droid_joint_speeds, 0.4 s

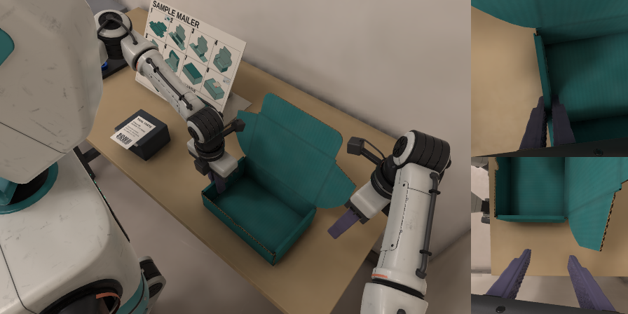R joints 81 40 -65 73 89 -106 -57, 532 -258 152, -10 15 -98, 100 2 -10, 64. L joints 98 20 -109 107 87 -73 94, 413 50 41, 9 1 -100, 14 -99 0, 9. Torso joints 312. Base. Camera 144 -365 790, 39 49 -78, 78 -62 0

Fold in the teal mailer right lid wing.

[0.09, -0.36, -0.09, -0.45, -0.06, 0.08, -0.36, 0.50, 0.00, 0.00, 0.00, 0.00, -0.01, 0.00, 0.00, 1.00, 0.003, 0.000, 0.000, 0.000]
